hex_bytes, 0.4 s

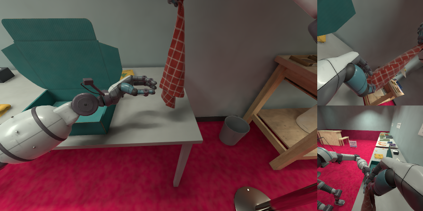R 62 4 476, 0 87 -50, -100 0 0, 0, tips 19 57 150, 31 68 154, 5 67 154. L -30 290 432, 99 7 -10, -10 1 -99, 30, tips 21 -33 153, 30 -83 154, 6 -83 155. Base. Head -5 42. Camera 490, 0 67 74, 100 0 0

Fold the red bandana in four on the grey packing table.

800800800800800800FFF80080080080080080080080080081E7E497D7D680880AC977FF7DD7FA7FF8167F98008117F9800800800800800
